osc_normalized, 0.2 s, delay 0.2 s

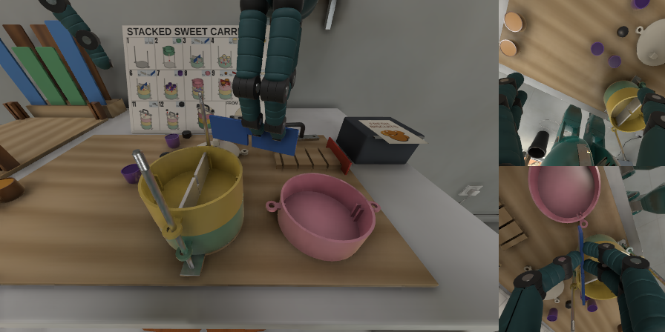R 366 -23 162, -6 3 -100, -91 41 7, 0, tips 0 -8 145, 12 8 146, -12 8 146. L 403 248 218, 0 0 -100, 45 -90 0, 126, tips 0 75 145, 12 -74 146, -12 -74 147. Base. Head 0 37. Camera 195 0 232, 80 0 -60, 0 -100 0

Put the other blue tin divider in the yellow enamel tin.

[-0.018, 0.128, -0.049, 0.007, 0.003, 0.188, 1.00, 0.000, 0.000, 0.000, 0.000, 0.000, 0.000, 0.000, 0.000, 0.000, 0.000, 0.000, 0.000, 0.000, 0.000, 0.000, -1.00, 0.000, 0.000, 0.000, 0.000, 0.000, 0.000, 0.000, 0.000, 0.000, 0.000, 0.000, 0.000, 0.000, 0.000]
